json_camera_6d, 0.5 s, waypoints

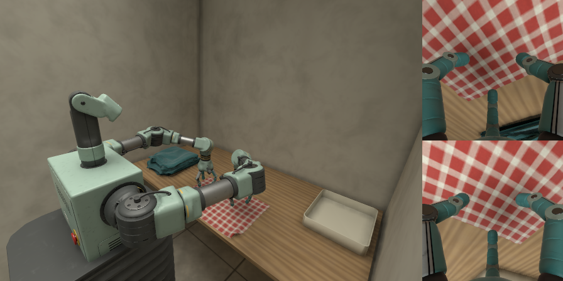R 139 309 1030, -2 93 36, 69 -25 68, 75, tips 0 -46 147, 39 23 147, -40 23 147. L -35 247 1184, -2 93 36, -69 24 -68, 75, tips 0 46 147, 40 -23 146, -40 -23 147. Base. Camera 1531, 2 -93 -36
{"right": {"position": [0.139, 0.309, 1.030], "rotation": [-0.726, -0.257, 0.638, 0.687, -0.246, 0.684], "gripper": 0.075, "thumb": [0.000, -0.046, 0.147], "index": [0.039, 0.023, 0.147], "middle": [-0.040, 0.023, 0.147]}, "left": {"position": [-0.035, 0.247, 1.184], "rotation": [0.721, 0.261, -0.642, -0.693, 0.245, -0.678], "gripper": 0.075, "thumb": [0.000, 0.046, 0.147], "index": [0.040, -0.023, 0.146], "middle": [-0.040, -0.023, 0.147]}, "base": [0.000, 0.000, 0.000]}

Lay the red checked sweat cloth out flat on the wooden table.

{"right": {"position": [0.141, 0.317, 1.035], "rotation": [-0.726, -0.257, 0.638, 0.687, -0.246, 0.684], "gripper": 0.092, "thumb": [0.000, -0.054, 0.147], "index": [0.047, 0.027, 0.147], "middle": [-0.047, 0.027, 0.147]}, "left": {"position": [-0.033, 0.256, 1.189], "rotation": [0.721, 0.262, -0.642, -0.693, 0.245, -0.678], "gripper": 0.092, "thumb": [0.000, 0.054, 0.147], "index": [0.047, -0.027, 0.146], "middle": [-0.047, -0.027, 0.147]}, "base": [0.000, 0.000, 0.000]}
